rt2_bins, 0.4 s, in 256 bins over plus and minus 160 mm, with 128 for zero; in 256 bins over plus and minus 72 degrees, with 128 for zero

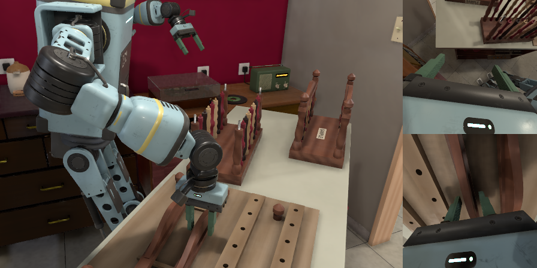R 315 -547 47, -1 0 -100, -91 42 0, 40. L 339 350 296, 49 -42 -76, -64 -76 0, 110. Base. Camera 265 -1178 585, 7 90 -42, 100 -7 2

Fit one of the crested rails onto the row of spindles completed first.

0 128 128 128 129 128 128 249 128 128 128 128 128 128 0 128 128 128
